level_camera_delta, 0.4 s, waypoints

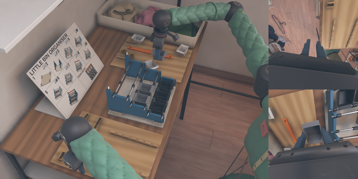R 125 951 1153, 0 100 0, -30 0 -96, 51. L -170 879 467, 0 100 -1, 60 1 80, 22. Camera 1105, 0 73 69, 100 0 0

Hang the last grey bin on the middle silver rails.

R453492379500501500497 L500500500500500500500
